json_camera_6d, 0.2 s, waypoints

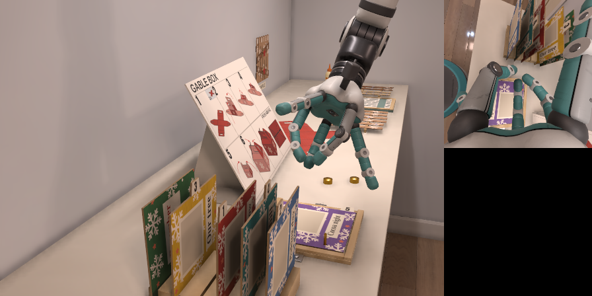R 149 15 755, -43 85 -30, -51 4 86, 16, tips 0 -16 147, 113 -37 129, 10 13 146, -9 13 147, -111 -36 131. Camera 1244, -2 -95 -32
{"arm": {"position": [0.149, 0.015, 0.755], "rotation": [-0.744, -0.525, -0.412, -0.507, 0.043, 0.861], "gripper": 0.016, "thumb": [0.000, -0.016, 0.147], "index": [0.113, -0.037, 0.129], "middle": [0.010, 0.013, 0.146], "ring": [-0.009, 0.013, 0.147], "little": [-0.111, -0.036, 0.131]}}

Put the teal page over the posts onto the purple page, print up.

{"arm": {"position": [0.096, 0.003, 0.677], "rotation": [-0.499, -0.403, -0.767, -0.791, -0.149, 0.593], "gripper": 0.017, "thumb": [0.000, -0.015, 0.146], "index": [0.113, -0.037, 0.130], "middle": [0.010, 0.013, 0.146], "ring": [-0.010, 0.014, 0.147], "little": [-0.113, -0.037, 0.129]}}
